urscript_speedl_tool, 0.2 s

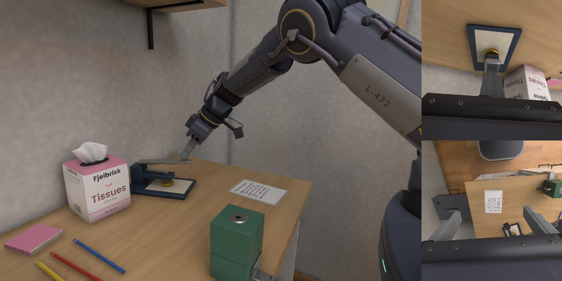R 248 -30 626, 0 100 0, -49 0 -87, 110. L -73 240 690, -55 83 12, -22 0 -98, 0. Camera 354, 0 28 96, 100 -1 0

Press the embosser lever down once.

speedl(in_tool([0.002, 0.001, 0.000, 0.00, 0.00, 0.00]), a=5) # right
rq_move(0) # right
speedl(in_tool([-0.093, 0.005, -0.107, 0.01, -0.20, -0.01]), a=5) # left
rq_move(253) # left
